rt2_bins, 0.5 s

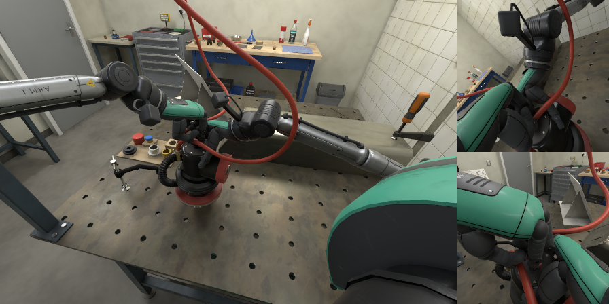R 479 -195 220, 15 63 -76, 97 -24 -1, 77, tips 6 4 123, 21 95 125, 3 98 126, -13 97 122, -27 87 110. L 463 -198 264, 1 -17 -98, -4 98 -17, 0, tips 21 -44 81, 17 -50 125, 6 -44 74, -10 -40 66, -22 -38 60. Base. Head -32 38. Camera 92 -47 563, 64 -42 -64, -53 -85 2

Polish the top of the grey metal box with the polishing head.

0 128 128 128 128 128 128 91 128 128 128 128 128 128 128 128 128 128 128 128 128 128 128 126 130 153 128 128 128 255 128 128 128 128 130 127 128 128 128 128 128 128 128 128 128 128 128 128 128 128
